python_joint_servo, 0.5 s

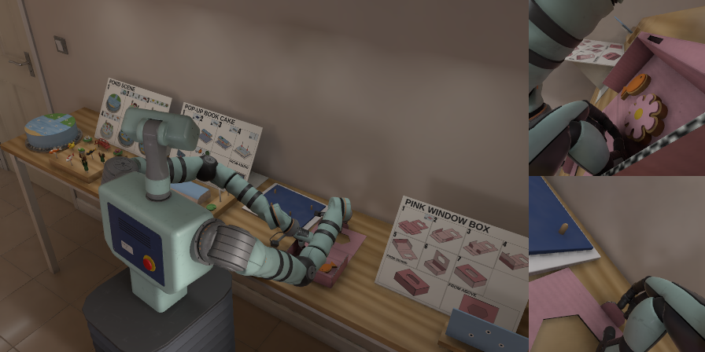R joints 44 19 -7 68 45 -72 19, 654 -218 874, 10 2 -100, 97 23 10, 17, tips 14 18 90, 14 59 90, 5 37 62. L joints 85 6 -97 69 40 -31 65, 478 -208 862, 23 -15 -96, -43 87 -24, 0, tips 14 -35 90, 16 -42 91, 5 -38 53. Torso joints 279. Base. Camera -602 -904 2043, 63 54 -56, 64 -76 -1
right.servo_j([0.775, 0.336, -0.119, 1.185, 0.778, -1.264, 0.330])
right.gripper.move(0.017)
right.move_thumb(0.014, 0.018, 0.090)
right.move_index(0.014, 0.059, 0.090)
right.move_middle(0.005, 0.037, 0.062)
left.servo_j([1.482, 0.103, -1.687, 1.201, 0.704, -0.534, 1.127])
left.gripper.move(0.000)
left.move_thumb(0.014, -0.035, 0.090)
left.move_index(0.016, -0.042, 0.091)
left.move_middle(0.005, -0.038, 0.053)
torso.move(0.279)
base.move(0.000, 0.000, 0.000)

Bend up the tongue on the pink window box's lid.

right.servo_j([0.755, 0.336, -0.116, 1.220, 0.814, -1.387, 0.379])
right.gripper.move(0.016)
right.move_index(0.014, 0.056, 0.092)
right.move_middle(0.005, 0.037, 0.063)
left.servo_j([1.471, 0.097, -1.690, 1.184, 0.692, -0.522, 1.122])
left.move_thumb(0.018, -0.053, 0.077)
left.move_index(0.020, -0.025, 0.077)
left.move_middle(0.005, -0.037, 0.053)
